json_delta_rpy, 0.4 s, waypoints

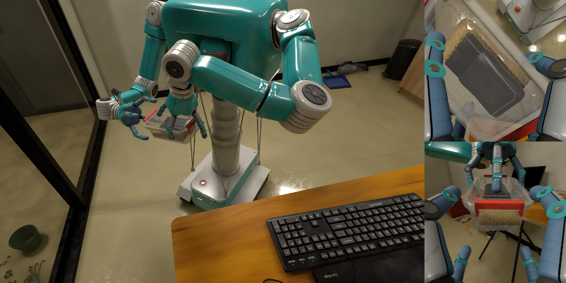R 426 -32 129, -5 99 12, 67 12 -74, 107, tips 0 -59 123, 59 0 123, 0 60 123, -59 0 123. L 418 98 153, -8 -23 -97, -99 -9 10, 86, tips 0 48 122, 78 0 121, 0 -51 122, -75 0 122. Camera 804 476 565, -60 -43 -67, -54 84 -4

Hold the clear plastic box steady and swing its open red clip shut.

{"right": {"position": {"x": 2.8, "y": -48.1, "z": -5.5}, "rotation": {"roll": 0.0, "pitch": -0.1, "yaw": 0.0}, "grip": 0.83, "thumb": {"thumb_x": 0.0, "thumb_y": 0.7, "thumb_z": 0.0}, "index": {"index_x": -1.0, "index_y": 0.0, "index_z": 0.0}, "middle": {"middle_x": 0.0, "middle_y": -1.1, "middle_z": -0.3}, "ring": {"ring_x": -0.7, "ring_y": 0.0, "ring_z": -0.3}}, "left": {"position": {"x": 14.9, "y": 56.2, "z": -8.5}, "rotation": {"roll": -0.2, "pitch": -1.2, "yaw": 20.9}, "grip": 0.57, "thumb": {"thumb_x": 0.0, "thumb_y": -26.0, "thumb_z": -4.1}, "index": {"index_x": -1.3, "index_y": 0.0, "index_z": 0.6}, "middle": {"middle_x": 0.0, "middle_y": 45.9, "middle_z": -12.9}, "ring": {"ring_x": -0.1, "ring_y": 0.0, "ring_z": 0.5}}}
